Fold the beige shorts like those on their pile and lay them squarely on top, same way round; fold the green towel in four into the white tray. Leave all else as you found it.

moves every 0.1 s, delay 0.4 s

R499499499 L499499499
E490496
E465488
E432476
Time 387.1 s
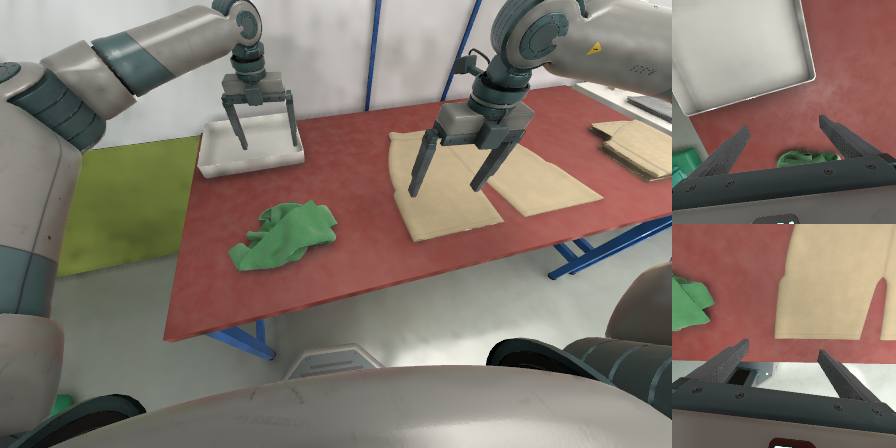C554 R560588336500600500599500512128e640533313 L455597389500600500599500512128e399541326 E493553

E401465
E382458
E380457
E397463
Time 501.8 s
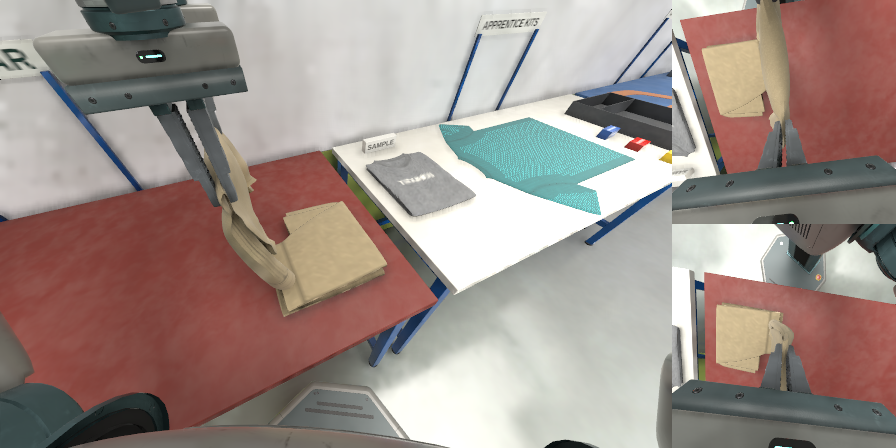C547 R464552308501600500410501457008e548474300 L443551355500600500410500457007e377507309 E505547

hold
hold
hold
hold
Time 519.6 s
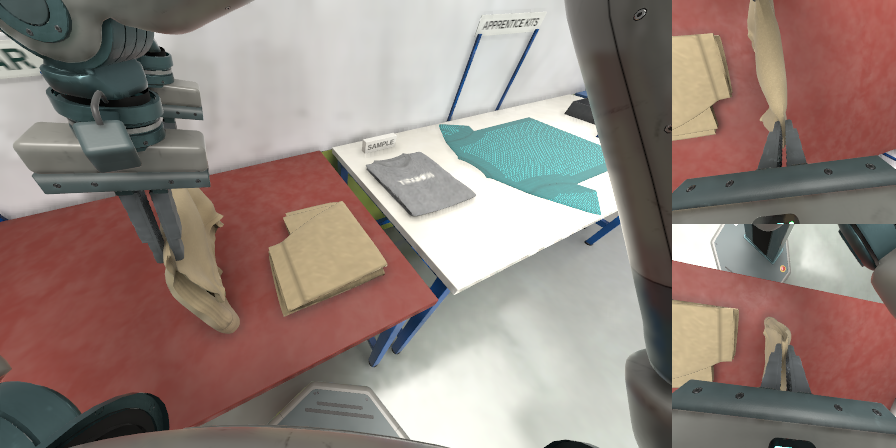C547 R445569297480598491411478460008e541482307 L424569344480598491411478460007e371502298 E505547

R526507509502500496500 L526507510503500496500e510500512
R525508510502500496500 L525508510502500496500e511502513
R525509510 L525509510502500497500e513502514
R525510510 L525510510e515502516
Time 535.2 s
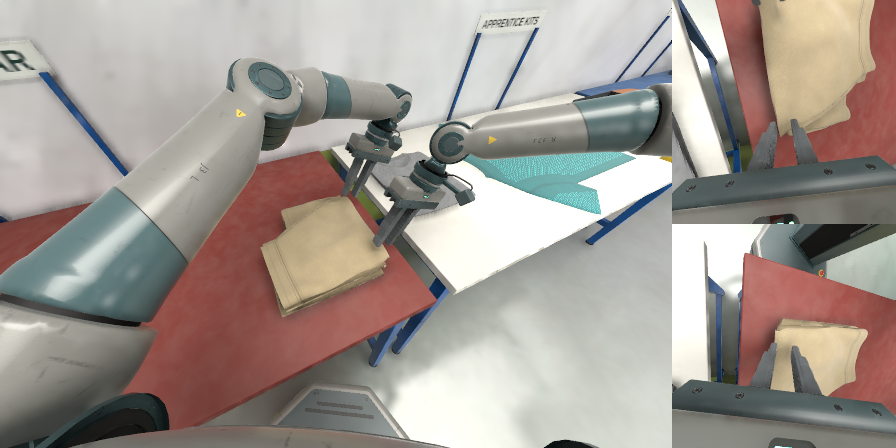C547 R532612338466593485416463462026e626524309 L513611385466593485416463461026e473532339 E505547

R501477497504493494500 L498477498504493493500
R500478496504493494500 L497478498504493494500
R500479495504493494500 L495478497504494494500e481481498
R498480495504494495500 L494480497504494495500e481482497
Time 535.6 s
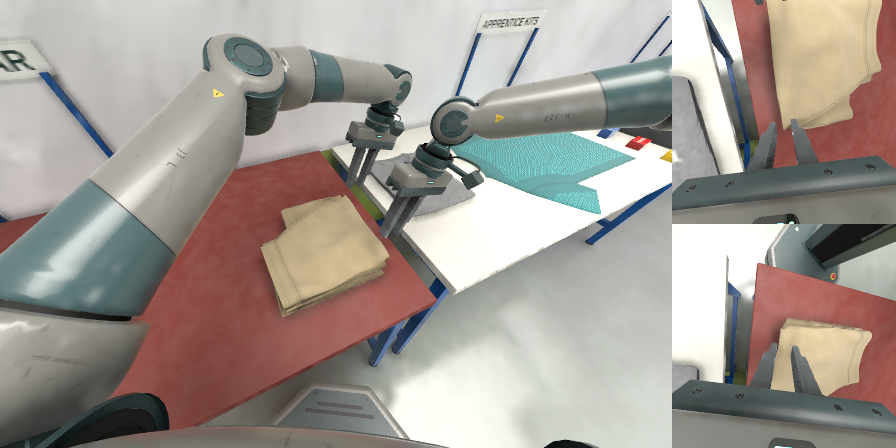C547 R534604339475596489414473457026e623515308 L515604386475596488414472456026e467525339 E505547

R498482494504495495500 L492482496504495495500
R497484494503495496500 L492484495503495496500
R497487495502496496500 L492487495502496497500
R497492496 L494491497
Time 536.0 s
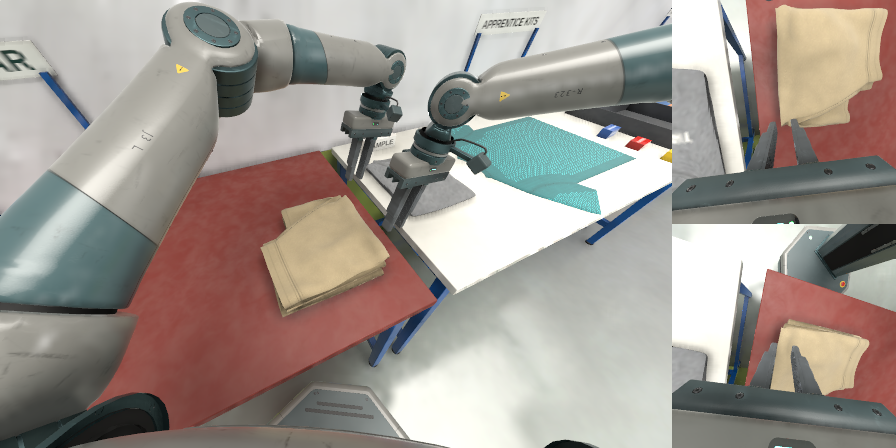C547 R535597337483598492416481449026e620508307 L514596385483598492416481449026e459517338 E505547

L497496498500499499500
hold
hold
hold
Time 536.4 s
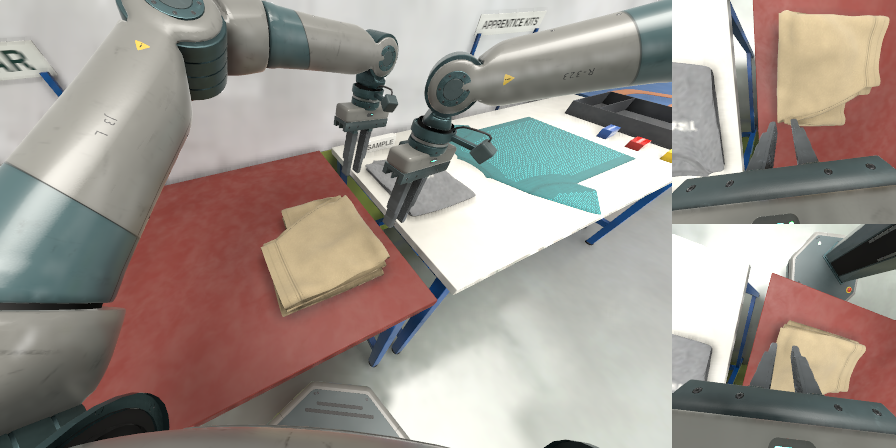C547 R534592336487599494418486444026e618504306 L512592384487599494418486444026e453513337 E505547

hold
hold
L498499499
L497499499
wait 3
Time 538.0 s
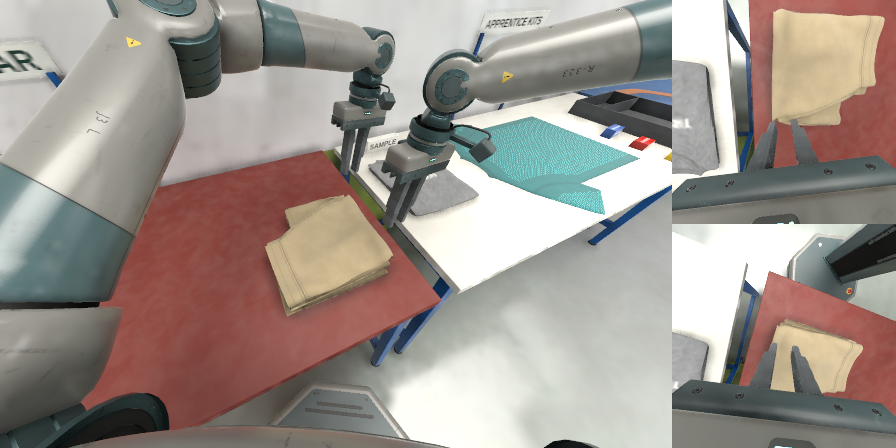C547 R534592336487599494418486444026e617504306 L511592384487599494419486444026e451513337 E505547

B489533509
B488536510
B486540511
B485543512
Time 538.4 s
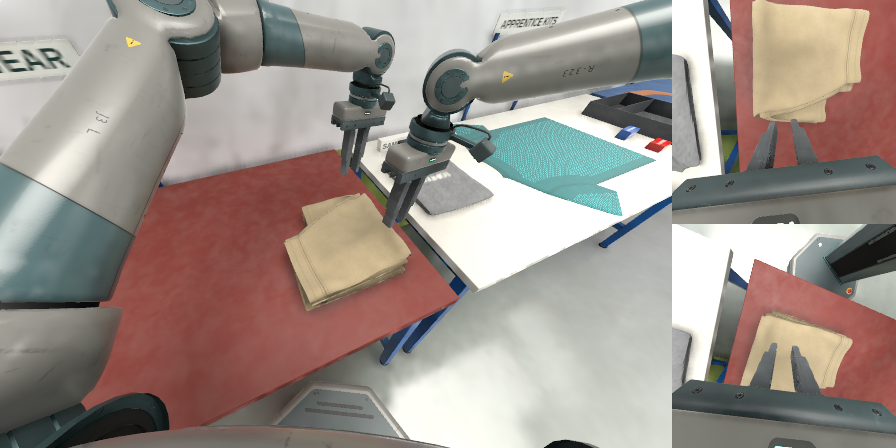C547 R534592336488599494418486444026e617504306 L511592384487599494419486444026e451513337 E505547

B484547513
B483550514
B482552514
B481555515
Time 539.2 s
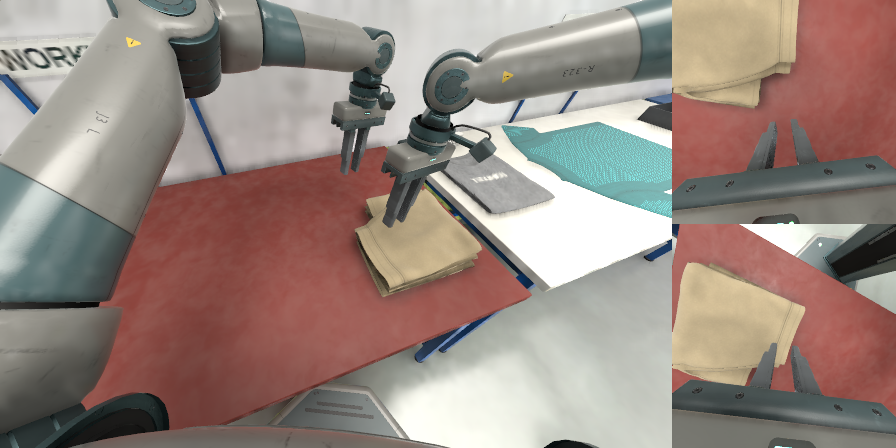C547 R534592336488599494418486444026e617504306 L511592384487599494419486444026e451513337 E505547

B477565518
B476567518
B476568519
B476569519
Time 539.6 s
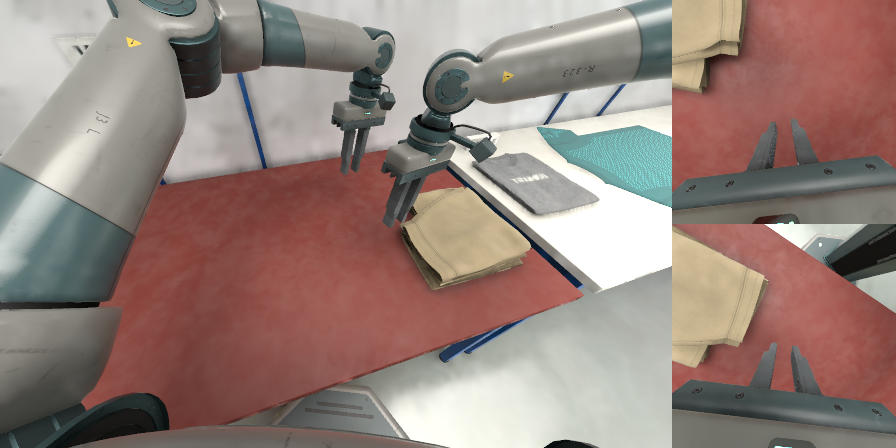C547 R534592336488599494418486444026e617504306 L511592384487599494419486444026e451513337 E505547

B476570519
B475570519
B475570520
B475571520
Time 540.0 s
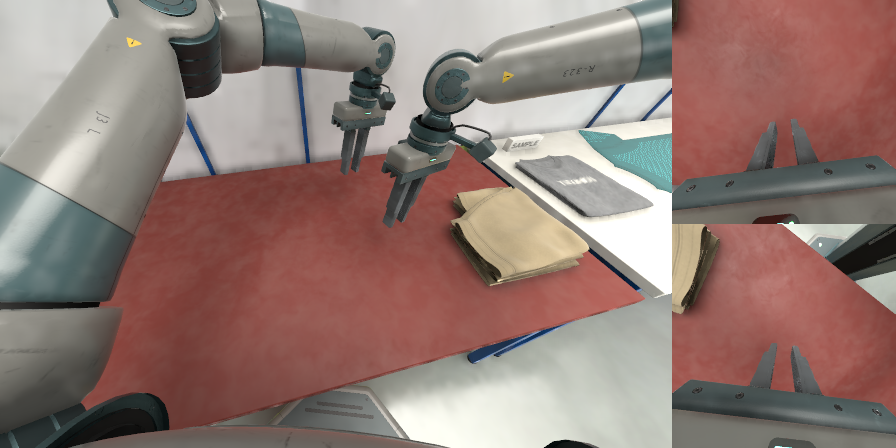C547 R534592336488599494418486444026e617504306 L511592384487599494418486444026e451513337 E505547

B475571519
B475570519
B476570519
R500499499 B476569519
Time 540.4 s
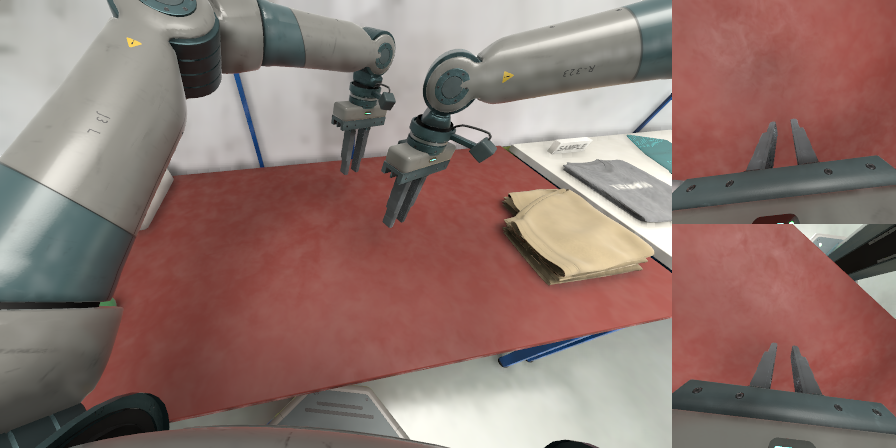C547 R534592336488599494418486444026e617504306 L511592384487599494419486444026e451513337 E505547

B476568518
B477566518
B477565518
B478563518
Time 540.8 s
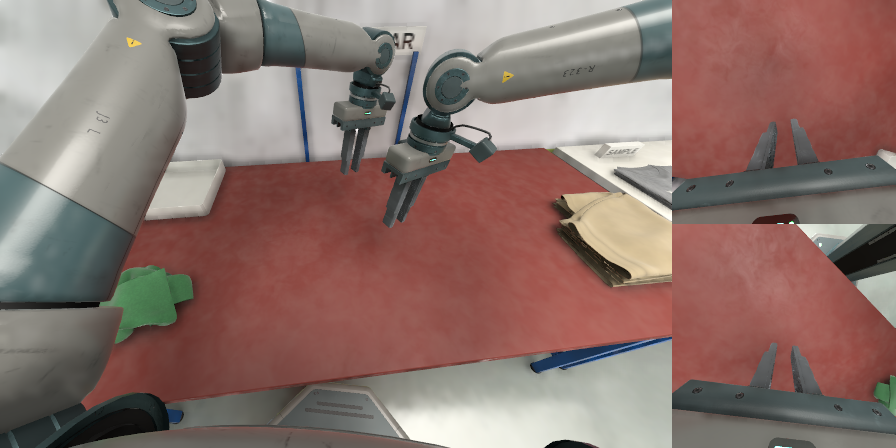C547 R534592336488599494418486444026e618504306 L511592384487599494418486444026e452513337 E505547

B479561517
B479559516
B480557515
B481554515
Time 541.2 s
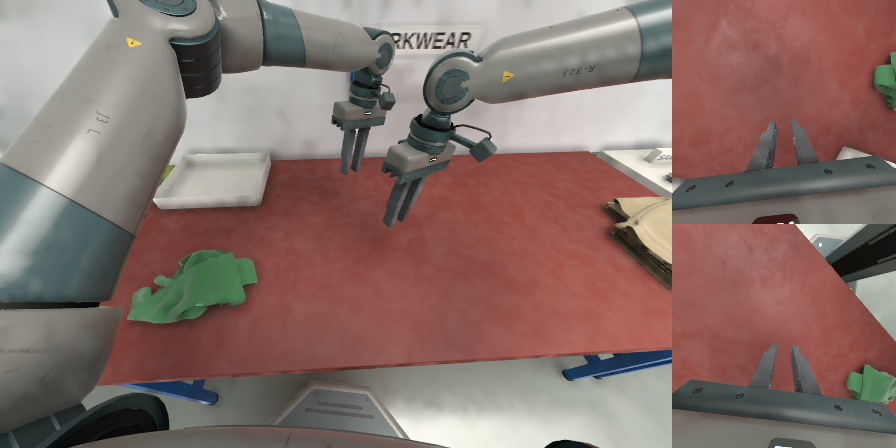C547 R534592336488599494418487444026e618504306 L511592384487599494418486444026e452513337 E505547

B482552514
B483549513
B484546512
B485542512
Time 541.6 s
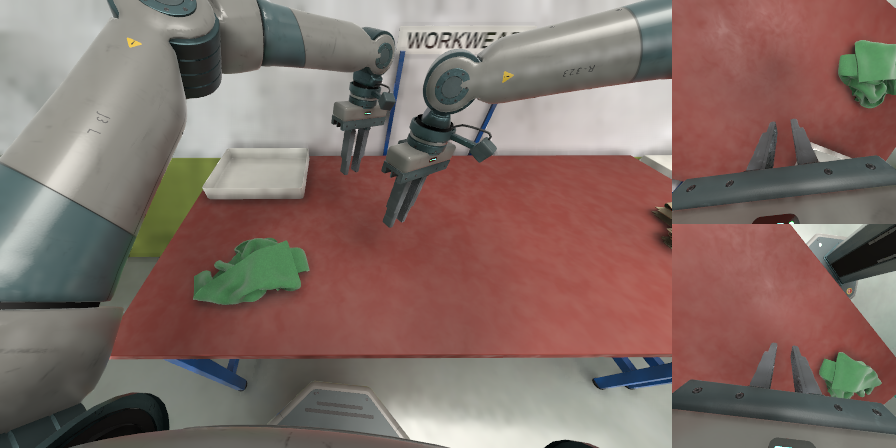C547 R534592336488599494418487444026e618504306 L511592384487599494418486444026e452513337 E505547

B487539511
B488536510
B489532509
B490528508
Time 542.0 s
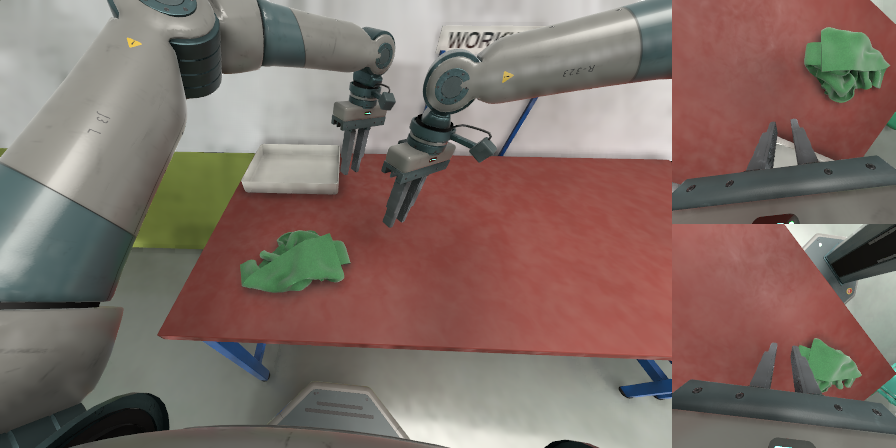C547 R534592336488599494418487444026e618504306 L511592384487599494418486444026e452513337 E505547

B492525507
B493521505
B494517504
B496513504
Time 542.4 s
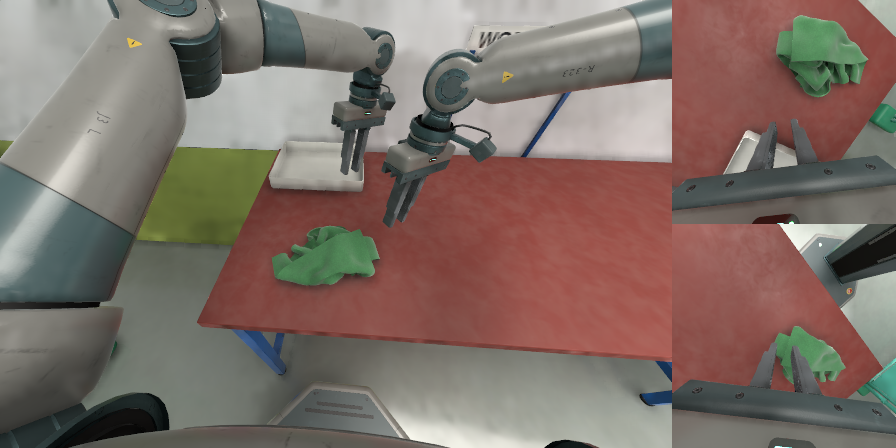C547 R534592336488599494418487444026e618504306 L511592384487599494418486444026e452513337 E505547

B497509503
B498505501
hold
hold
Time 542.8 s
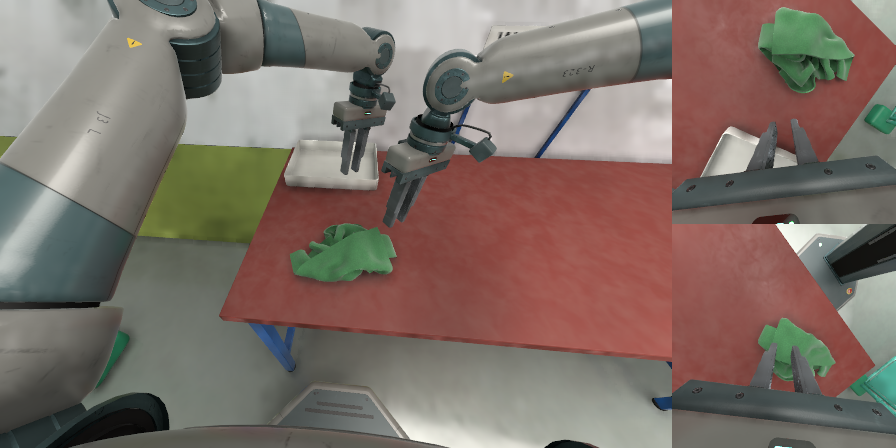C547 R534592336488599494418487444026e618504307 L511592384487599494418486444026e452513338 E505547

hold
hold
hold
R499499499500497500510 L494499494500501499510
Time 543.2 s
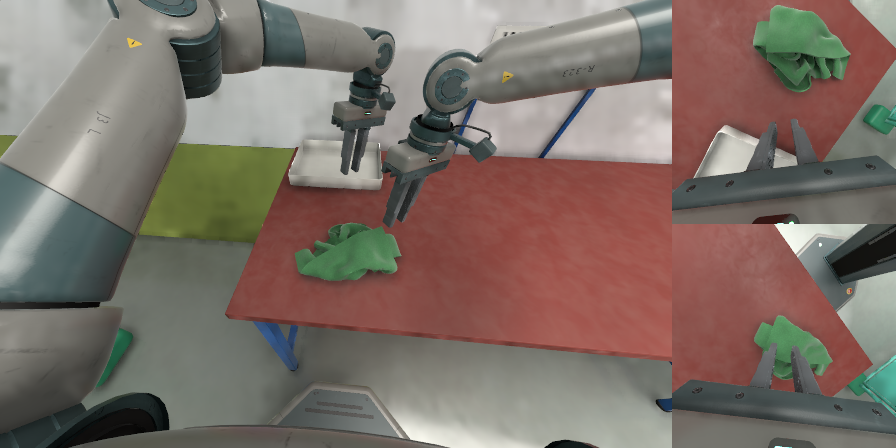C547 R534592336488599494418486444026e617504306 L511592384487599494418486444026e452513337 E505547

R499499500499494500500 L490499490
R499499501499491500500 L485499486501502498500
R499499501499489500500 L483500485501502497500
R499499501499488501500 L481500482501503497500
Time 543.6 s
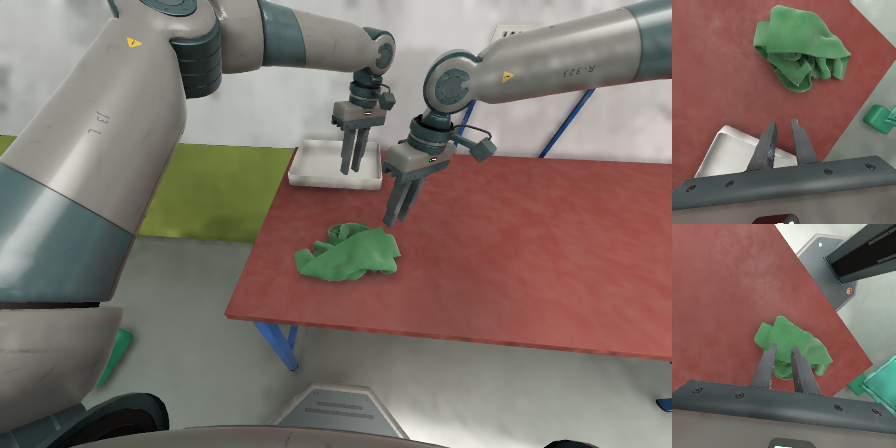C547 R534592336488599494419486443028e618504306 L511592384487599494418486444028e451513337 E505547

R500499502498486501500 L480501481501503497500
R500500503498485501500 L478501480501504497500e467493495
R500500503498484500500 L478502479501504496500e466493494
R499500503498484500500 L477502478501504496500
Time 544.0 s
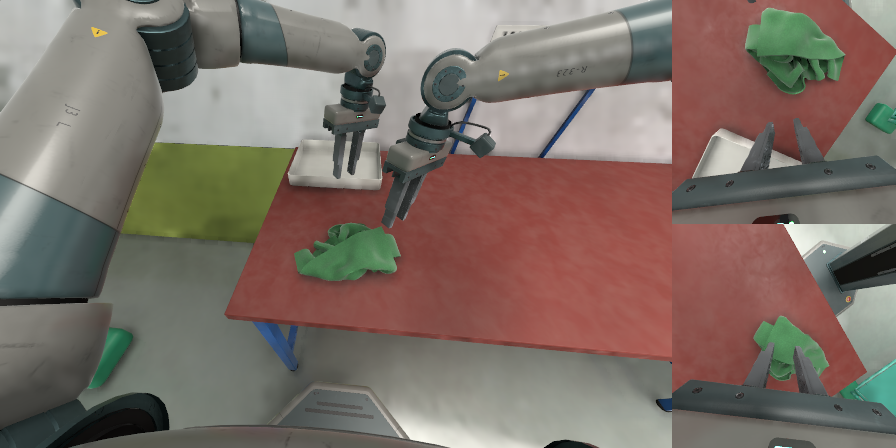C547 R534592336488599491426485434036e617506308 L506592379490599496417489446036e441510337 E505547

R500499504498483500500 L477503476501504496500
R500500505498482501500 L478504476501504496500
R500499506498481501500 L479505476501504496500
R501500507497481501500 L479506476501504496500
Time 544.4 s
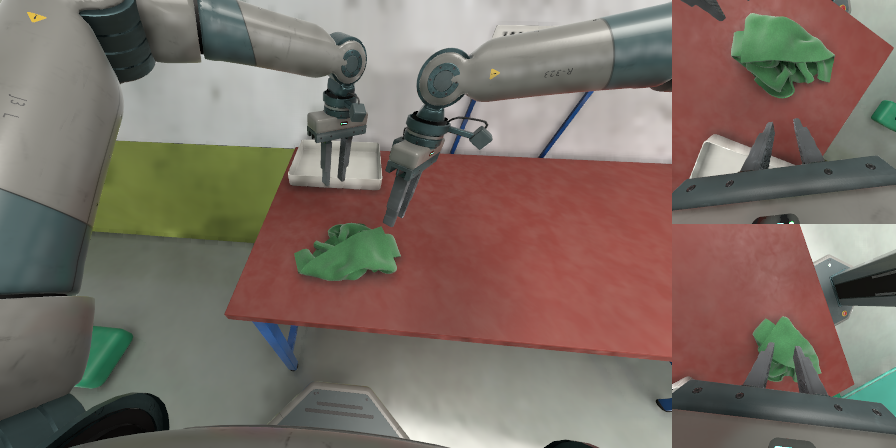C547 R534592338490598486440483422036e616510310 L498593372494600498414494450036e428507334 E505547

R500500507497480501500 L480506476501504496500e468500490
R500500508498480501500 L481507477502505496500
R500500507498480500500e486507511 L483507477502505496500
R501500508498480500500e486505510 L485507477501505495500
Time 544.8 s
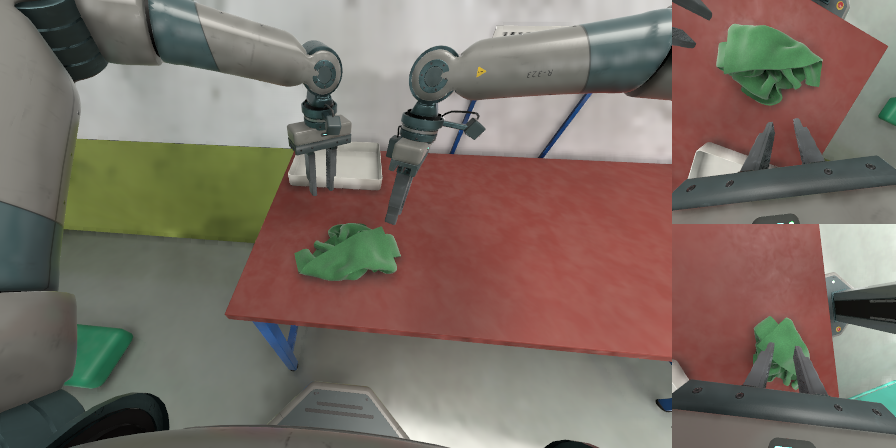C547 R534592340492598481460480411036e614513314 L491595364499600500411499454036e415507331 E505547

R501500508497481500500 L486508478501504496500
R500501509496481500500 L487511479501503497500
R500502509495482500500 L489514479501502497500
R498506509494482500500 L490517480500502498500
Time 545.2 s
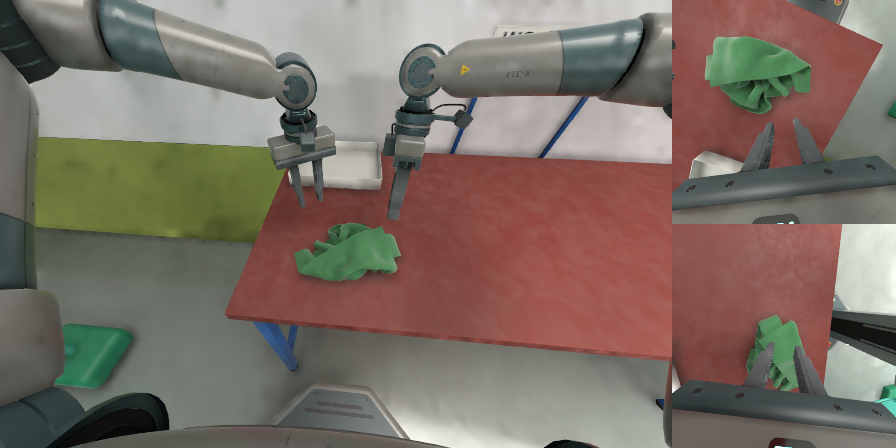C547 R535592343496597477483476404036e610516317 L485598356504600503409505460036e405507327 E505547

R497511509493483499500 L490520481500502498500
R494515509493484498500 L491522483500502498500
R493518510493485498500 L492523484501501498500e489512500
R492520510493486498500 L493523484501501498500e492510500
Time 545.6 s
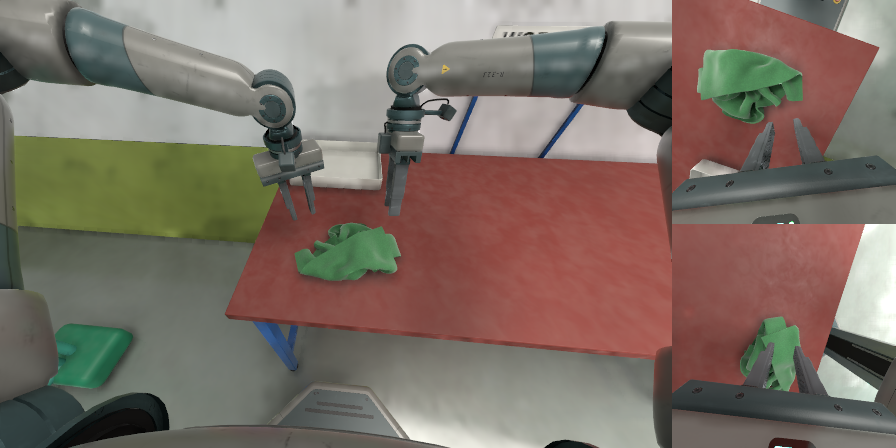C547 R535593347502596471505470405036e605519321 L481602349508600504408509463036e397509325 E505547

R492521510494487498500 L495523485501501498500
R492521509494488499500 L496522487500502498500
R493519509495489499500 L497521489
R494517508496490499500 L497519490500501499500
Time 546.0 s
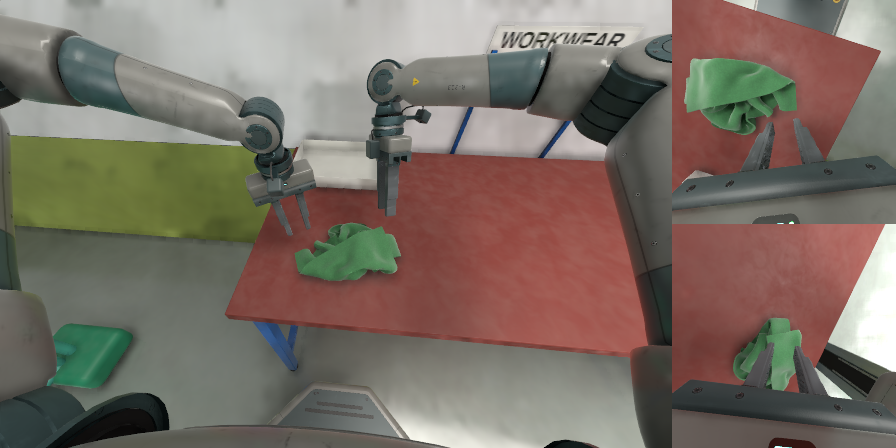C547 R532599351510592463522461410036e595526327 L478611344511599505407512464036e393513324 E505547

R495514507497492499500 L498516491
R496509504498495499500 L499509493
hold
R501500499500499500500
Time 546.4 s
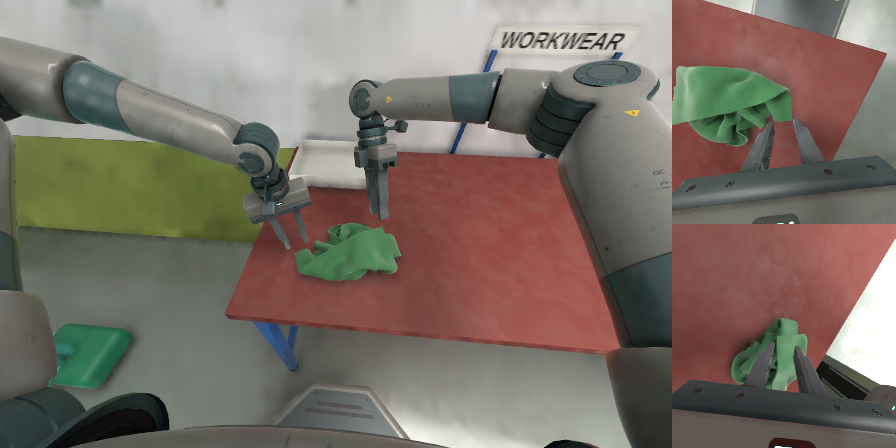C547 R530606354517589458533455417036e586533331 L476619340513599504407513466036e391518325 E505547

hold
hold
hold
hold
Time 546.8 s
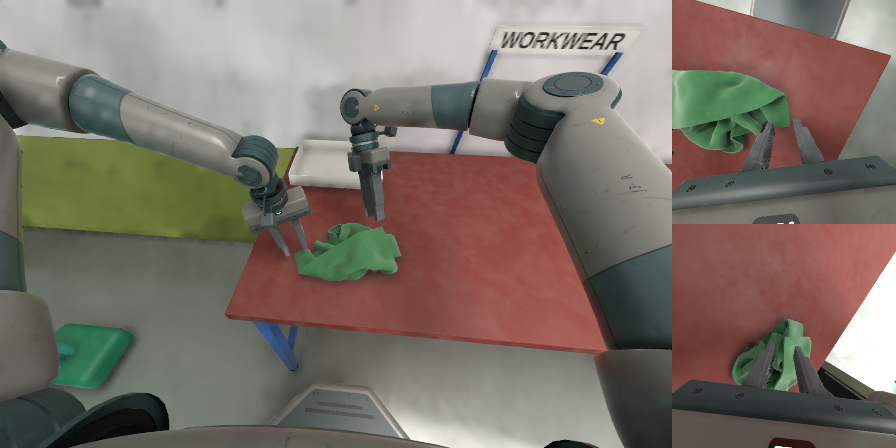C547 R529609355520588457537453420036e582535333 L476621338513599504407514466036e390519325 E505547

R500499499
hold
R501499499 L502500500
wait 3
L501499499
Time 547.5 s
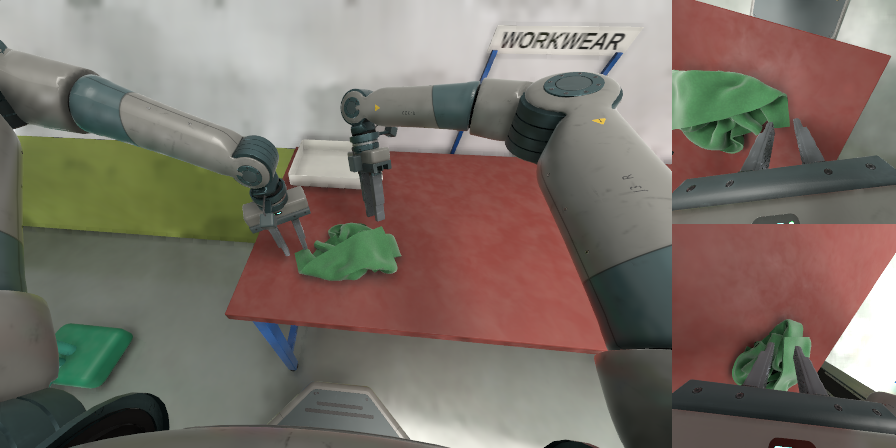C547 R529609355520588457537453420036e582535333 L476621338513599504407514466036e391519325 E505547

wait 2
R502502498 L501501499
R502504497 L502503499
R503507496 L502506498
R504509495 L503507498501501500500
R505511494 L503509498
R505511494 L503509498
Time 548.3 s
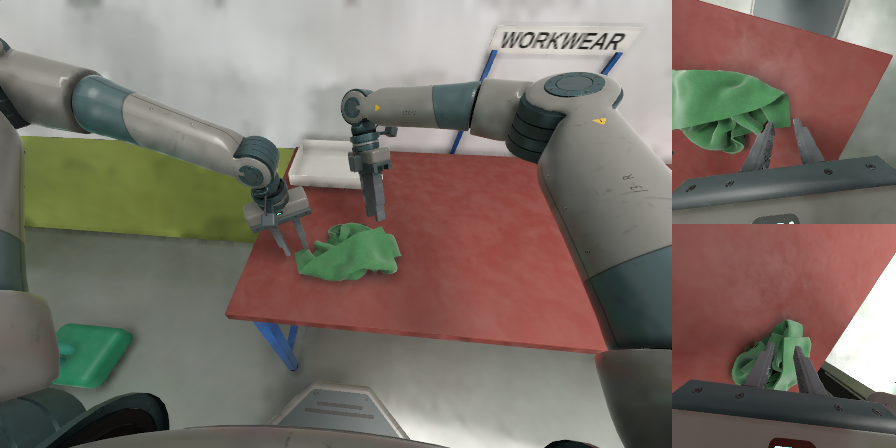C547 R529609355520588457537453420036e583535333 L476622338513599504407514466036e391520326 E505547

R504511494 L503510498
R504511494 L503510498
R504511494 L502510499
R505511494e502504500 L502509498e503504504
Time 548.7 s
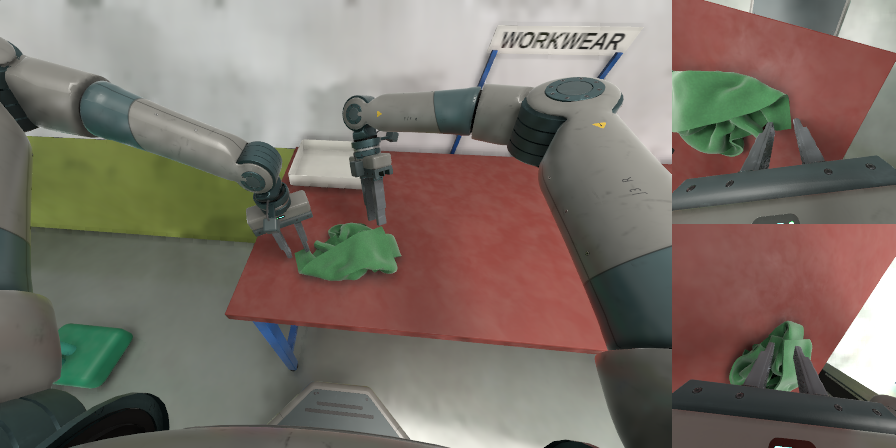C547 R530613354520588457537453420036e585537333 L477625338513599505407514467036e392522327 E505547

R504509495 L502507498
R503507496 L502505498
R502504497 L502503499
L501502499
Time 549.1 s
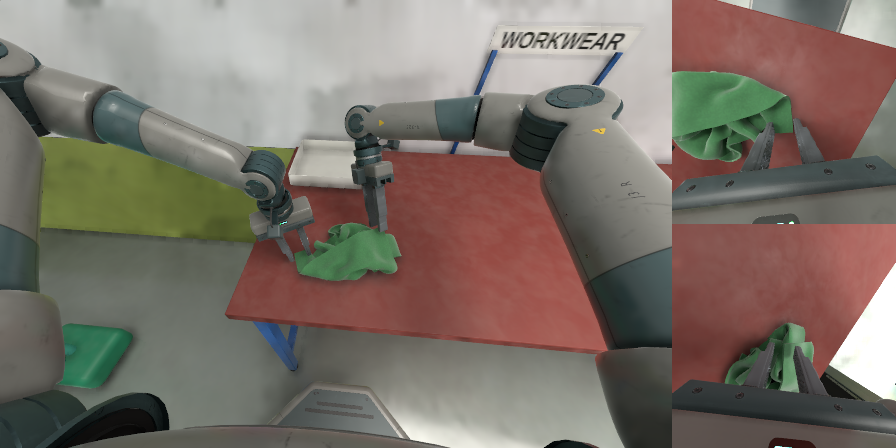C547 R531617352520588457537453420036e586539332 L478628338513599505407514467036e393524329 E505547

hold
hold
R500499499500500500495 L501501499500500499495
hold
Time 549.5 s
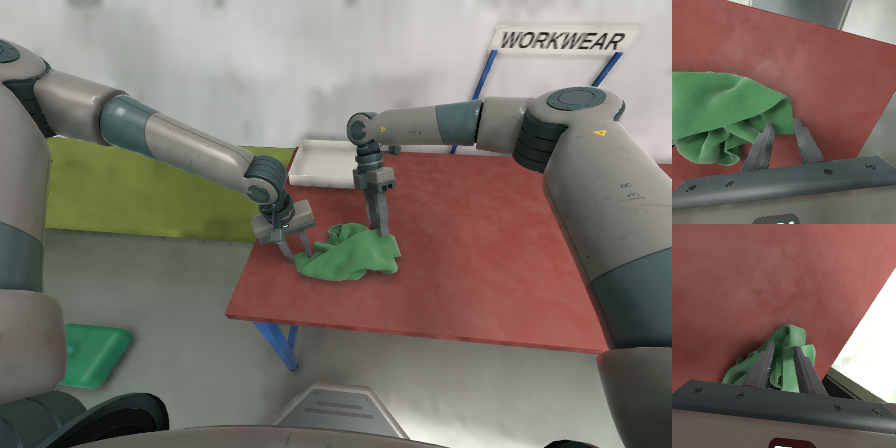C547 R532620351520588457537453420036e587539333 L478630338513599505407514467036e394524329 E505547

hold
L500501499
R501499499
hold
hold
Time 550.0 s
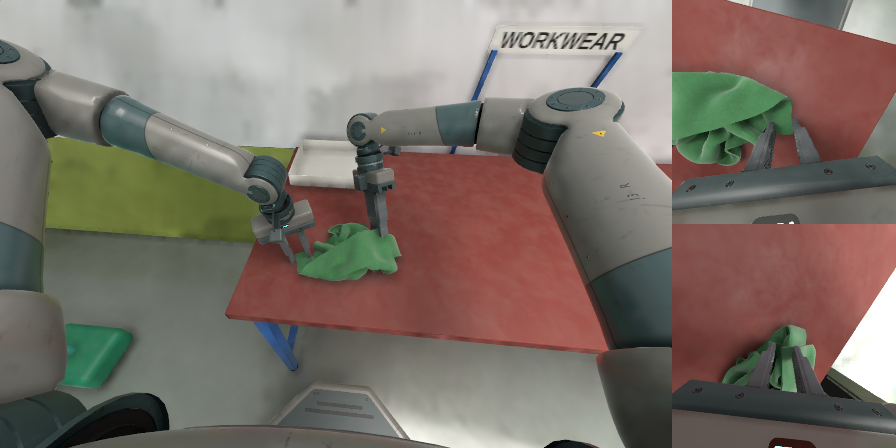C547 R532620351520588457537453420031e587539333 L478630338514599505407515467031e394524329 E505547

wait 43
R500499499500500500494 L500502499500500500494
hold
hold
R501500499
R501500499500500500495 L500501499500500501495
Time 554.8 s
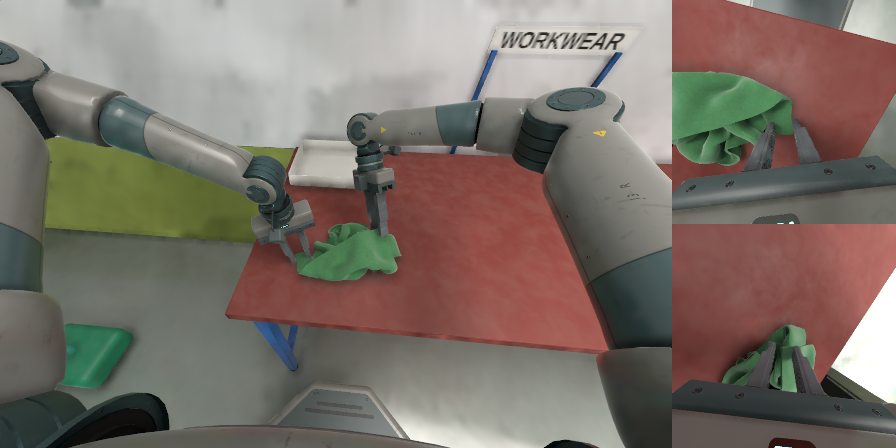C547 R532620351520588457537453420031e587539333 L478630338514599505407515467031e394525329 E505547

hold
hold
hold
R500499499500500500495 L500502499500499500495
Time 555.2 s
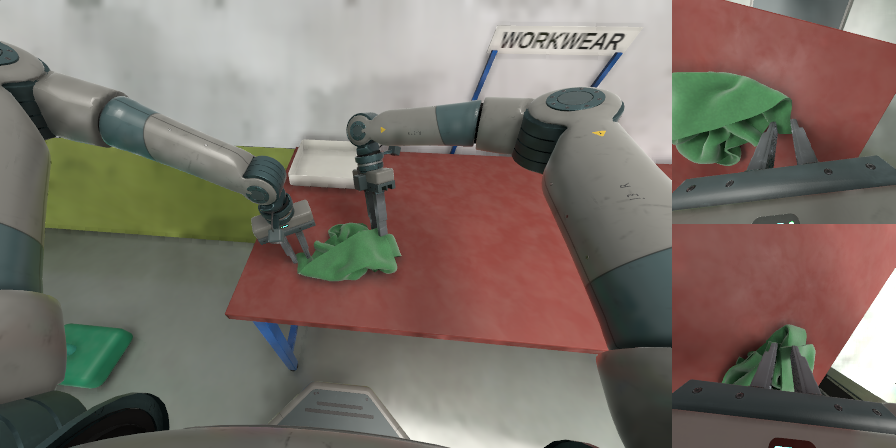C547 R532620351520588457537453420020e587539333 L478630338514599505407515467020e394525329 E505547

hold
hold
hold
R501499499500500500495 L500501499500500501495
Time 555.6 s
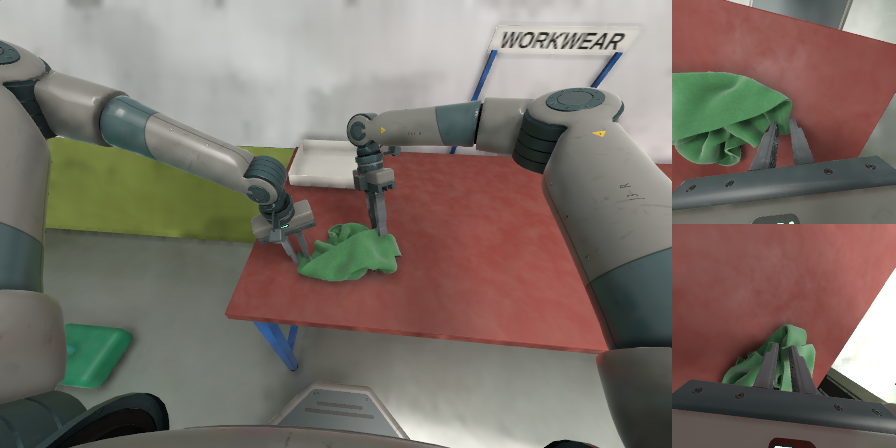C547 R532620351520588457537453420016e587539333 L478630338514599505407514467016e394525329 E505547

hold
R501499499501500500497 L500502499500500501497
hold
R500499499500500500497 L500502499500500500497
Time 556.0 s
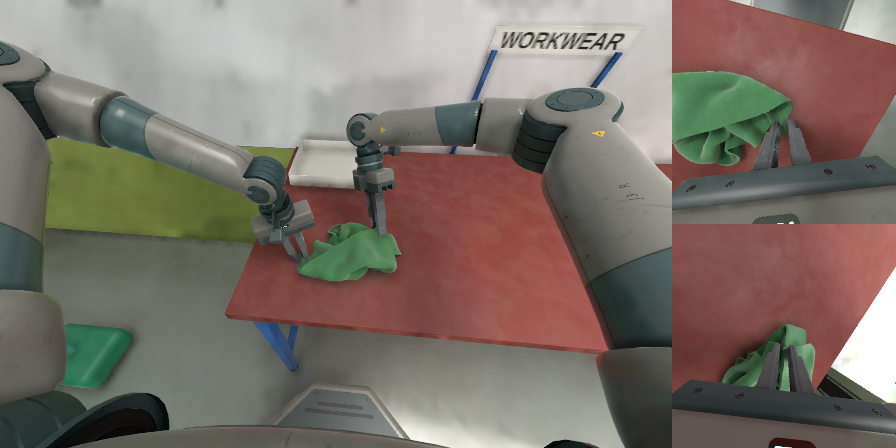C547 R532620351520588457537453420011e587539333 L478630338514599505407515467011e394525329 E505547

hold
L499502499500500500503
hold
hold
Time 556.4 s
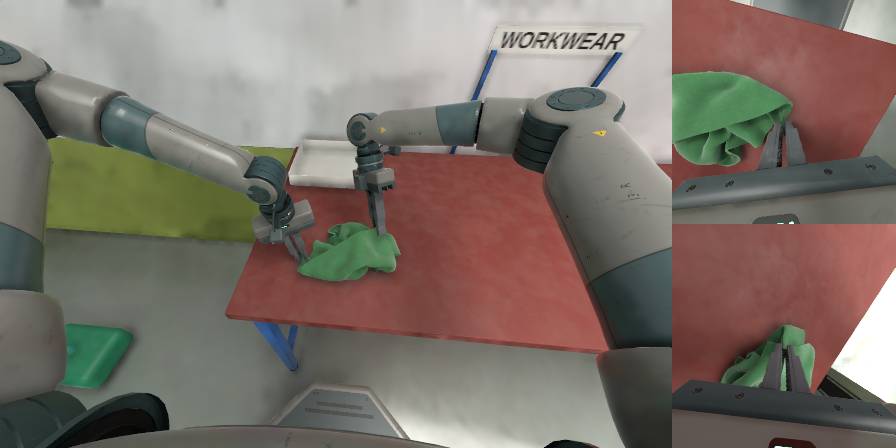C547 R532620351520588458537453420006e587539333 L478630338514599505407515467005e394525329 E505547

R501499499500500500509 L500499499500500500500
hold
L500500499500500500497
R500499499
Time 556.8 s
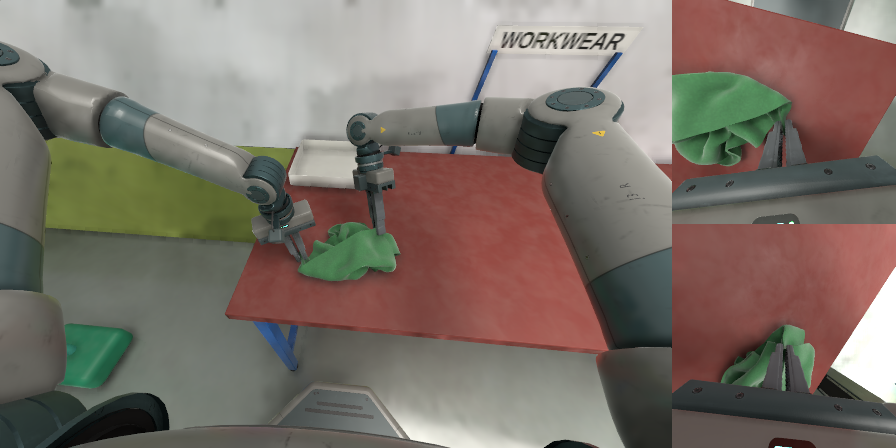C547 R532619351520588457537453420006e587539333 L478630338514599505407515467007e393525329 E505547

hold
R500500499500500500490 L500500499
hold
hold
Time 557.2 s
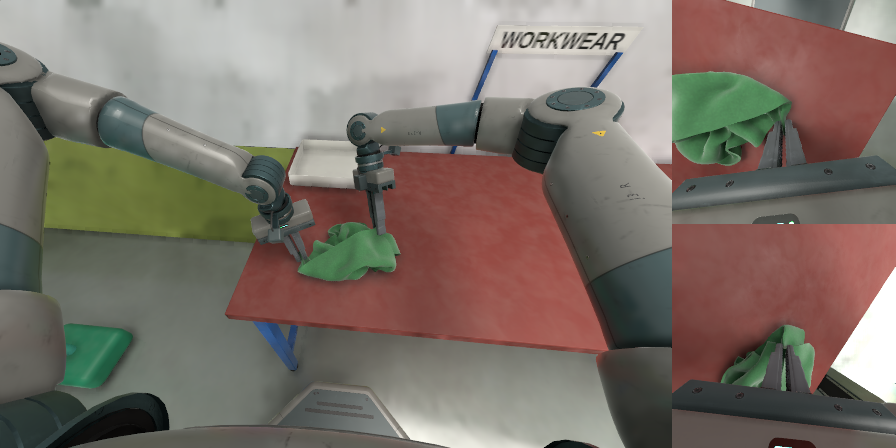C547 R532619351520588457537453420007e587539332 L478630338515599505407516467004e393525329 E505547

hold
hold
hold
hold
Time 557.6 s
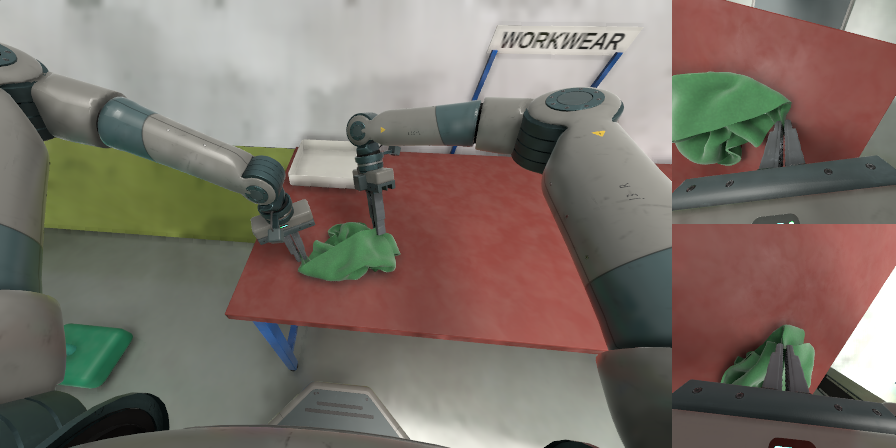C547 R532620351520588457536452420005e587539333 L478630338515599505407516467004e393525329 E505547

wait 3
R502494498501501501500 L499495499500498501500
R504489498502502501500 L498490499500495502500
R506484497504503501500 L498484500500493502500
R507481497504504501500 L498481500499492502500
R507478496505505502500 L498478501499491502500
R507477496504505502500 L497476501499490502500
R508475496505505502500 L497474501499489502500
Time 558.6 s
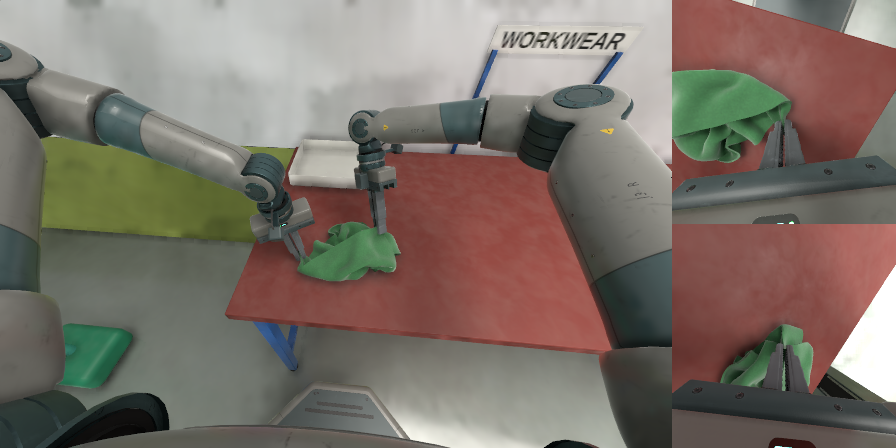C547 R533617351518589459535455418005e590537331 L478627338513599505408514463004e393523328 E505547

R508474495505506502500 L498471502499488502500e502480493
R509472495506506503500 L498470502499488502500e504477492
R510471494506507503500 L499468502499487503500e505478493
R510469494506507502500 L499466503499485503500e505479492
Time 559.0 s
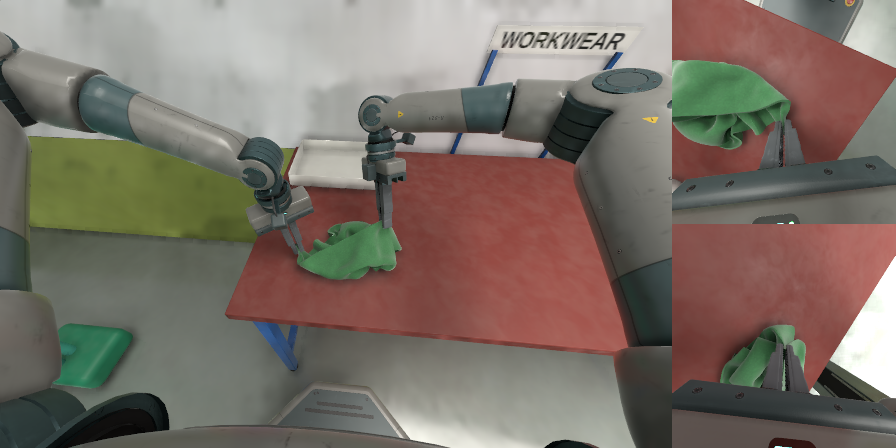C547 R536609350514592463531460414005e596532328 L477619339511599506413512452004e392518326 E505547

R510469494507508502500 L500465503499484502500e505480492
R511468494507508501500 L501463505499483502500e504478491
R512467493508509501500 L502462506498482501500e507479492
R512467492508509501500 L503461507498480501500
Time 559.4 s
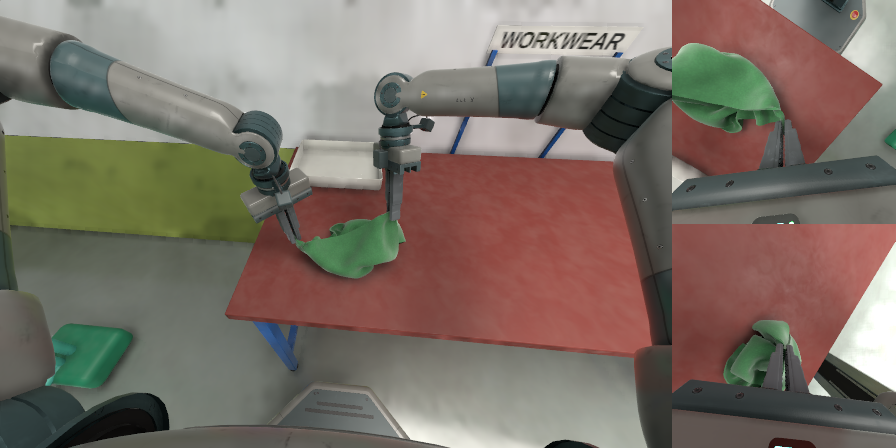C547 R539599348509595469526468409005e604525324 L476609340507600506422509439004e393510323 E505547

R512466491508510501500 L504460508498480501500
R511467492507509501500e518479479 L504459508499480502500
R510466493507509501500 L504459508499480502500
R509466494507509501500 L502460507499481502500e511479490
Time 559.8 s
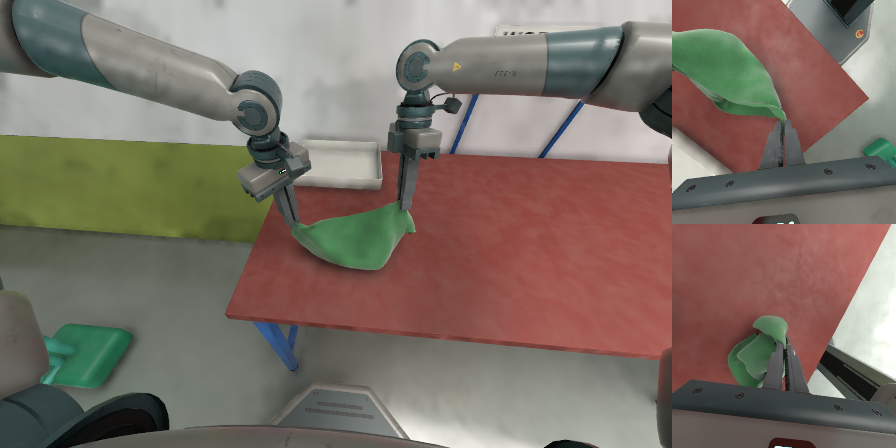C547 R543588346505597477516477404005e612517317 L476596342504600505437507423004e395502319 E505547

R507466494507508501500 L502460506498482501500e510480490
R506466495506507501500 L501460504499485501500e508481490
R505466496505505500500 L501461503499488500500e507484491
R504467496504504500500 L500463503499491500500e506486492
